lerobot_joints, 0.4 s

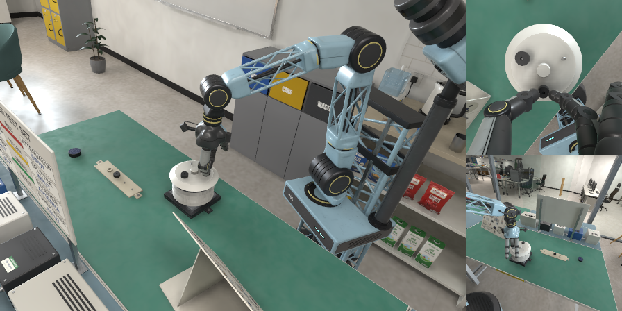R joints 6 2 -3 111 0 67 119, 562 -77 160, 1 0 -100, -61 -79 0, 17, tips 0 -21 176, 30 121 160, 0 19 178, -30 122 159. Torso joints 291. Base. Camera 904 725 826, -39 -72 -57, -91 40 12
{"j1.pos": 5.5, "j2.pos": 2.5, "j3.pos": -3.3, "j4.pos": 110.6, "j5.pos": 0.0, "j6.pos": 66.5, "j7.pos": 119.1, "grip.pos": 11, "thumb_x.pos": 0.0, "thumb_y.pos": -21.3, "thumb_z.pos": 175.9, "index_x.pos": 30.3, "index_y.pos": 121.3, "index_z.pos": 160.0, "middle_x.pos": 0.0, "middle_y.pos": 18.5, "middle_z.pos": 178.0, "ring_x.pos": -30.3, "ring_y.pos": 122.2, "ring_z.pos": 159.3, "t1.pos": 290.8, "forward.pos": 0.0, "left.pos": 0.0, "turn_left.pos": 0.0}

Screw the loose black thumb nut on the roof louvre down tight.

{"j1.pos": 4.5, "j2.pos": 2.8, "j3.pos": -4.2, "j4.pos": 110.5, "j5.pos": 0.1, "j6.pos": 66.7, "j7.pos": 152.6, "grip.pos": 10, "thumb_x.pos": 0.0, "thumb_y.pos": -21.7, "thumb_z.pos": 176.1, "index_x.pos": 30.3, "index_y.pos": 125.6, "index_z.pos": 155.8, "middle_x.pos": 0.0, "middle_y.pos": 17.1, "middle_z.pos": 178.2, "ring_x.pos": -30.3, "ring_y.pos": 126.2, "ring_z.pos": 156.1, "t1.pos": 290.5, "forward.pos": 0.0, "left.pos": 0.0, "turn_left.pos": 0.0}
